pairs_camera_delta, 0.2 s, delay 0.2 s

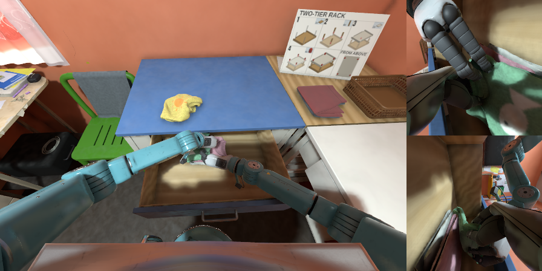R 16 87 679, -33 -23 91, -91 -16 -37, 0, tips 16 42 123, 21 58 125, 3 56 124. L 10 20 724, -16 -14 98, -98 -9 -17, 0, tips 15 -36 125, 22 -50 126, 5 -50 126. Base. Head 0 55. Camera 1290, 0 -57 -82

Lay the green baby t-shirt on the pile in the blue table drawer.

R: position x=+9 y=-1 z=-3 grip=-1 thumb thumb_x=+3 thumb_y=+28 thumb_z=-15 index index_x=-1 index_y=-24 index_z=-11 middle middle_x=+1 middle_y=-10 middle_z=-5 | L: position x=+9 y=-1 z=-1 rotation rx=+0.1 ry=+0.0 rz=+0.0 thumb thumb_x=+4 thumb_y=-38 thumb_z=-19 index index_x=-5 index_y=+26 index_z=-13 middle middle_x=+0 middle_y=+13 middle_z=-7 | base forward=+0 left=+0 turn_left=+0.0 | head pan=-0.1 tilt=+0.0
